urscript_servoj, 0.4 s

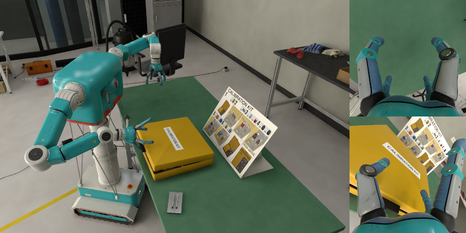R joints -6 67 -2 137 47 -28 110, 436 -291 146, 81 51 -29, 53 -85 0, 95, tips 0 -55 123, 95 0 110, 0 54 123, -97 0 108. L joints 73 79 -51 134 -74 89 -62, 331 251 172, 0 -11 -99, -71 -70 8, 119, tips 0 66 123, 66 0 123, 0 -66 123, -66 0 123. Torso joints 382. Base. Camera 779 -1273 952, -17 81 -56, 98 20 -1
servoj([-0.1013, 1.1668, -0.0336, 2.3837, 0.8136, -0.4807, 1.9284]) # right
rq_move(63) # right
set_thumb([0.000, -0.055, 0.123]) # right
set_index([0.095, 0.000, 0.110]) # right
set_middle([0.000, 0.054, 0.123]) # right
set_ring([-0.097, 0.000, 0.108]) # right
servoj([1.2724, 1.3787, -0.8920, 2.3375, -1.2985, 1.5545, -1.0855]) # left
rq_move(14) # left
set_thumb([0.000, 0.066, 0.123]) # left
set_index([0.066, 0.000, 0.123]) # left
set_middle([0.000, -0.066, 0.123]) # left
set_ring([-0.066, 0.000, 0.123]) # left
set_torso([0.382])
set_base([0.000, 0.000, 0.0000])

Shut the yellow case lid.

servoj([-0.1186, 1.1464, -0.0501, 2.3698, 0.7963, -0.4494, 1.9050]) # right
rq_move(62) # right
set_thumb([0.000, -0.054, 0.123]) # right
set_index([0.097, 0.000, 0.108]) # right
set_ring([-0.094, 0.000, 0.110]) # right
servoj([1.2716, 1.3789, -0.8924, 2.3366, -1.2991, 1.5541, -1.0869]) # left
rq_move(16) # left
set_base([0.000, 0.000, -0.0003])
